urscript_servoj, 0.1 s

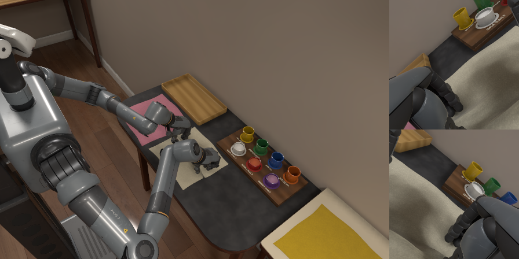R joints 10 60 -28 125 28 -69 52, 534 -256 16, 0 0 -100, 100 -2 0, 26, tips 17 8 124, 24 50 125, 6 52 124, -13 40 67. L joints 46 18 -63 101 13 -90 74, 539 -79 16, 0 -1 -100, -100 3 0, 25, tips 16 -10 124, 24 -52 124, 6 -53 124, -13 -41 67. Torso joints 598. Base. Camera 78 -755 965, 42 53 -74, 82 -58 4
servoj([0.1800, 1.0485, -0.4934, 2.1757, 0.4951, -1.2089, 0.9109]) # right
rq_move(186) # right
set_thumb([0.017, 0.008, 0.124]) # right
set_index([0.024, 0.050, 0.125]) # right
set_middle([0.006, 0.052, 0.124]) # right
set_ring([-0.013, 0.040, 0.067]) # right
servoj([0.7953, 0.3070, -1.0930, 1.7551, 0.2295, -1.5669, 1.2911]) # left
rq_move(187) # left
set_thumb([0.016, -0.010, 0.124]) # left
set_index([0.024, -0.052, 0.124]) # left
set_middle([0.006, -0.053, 0.124]) # left
set_ring([-0.013, -0.041, 0.067]) # left
set_torso([0.598])
set_base([0.000, 0.000, 0.0000])

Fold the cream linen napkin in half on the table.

servoj([0.1857, 1.0441, -0.4982, 2.1597, 0.4982, -1.2047, 0.9058]) # right
rq_move(205) # right
set_thumb([0.017, 0.010, 0.124]) # right
set_index([0.024, 0.047, 0.124]) # right
set_middle([0.006, 0.047, 0.124]) # right
servoj([0.8000, 0.3035, -1.0910, 1.7395, 0.2346, -1.5601, 1.2872]) # left
rq_move(203) # left
set_thumb([0.017, -0.013, 0.123]) # left
set_index([0.024, -0.048, 0.124]) # left
set_middle([0.006, -0.048, 0.124]) # left
set_base([0.000, 0.000, 0.0001])
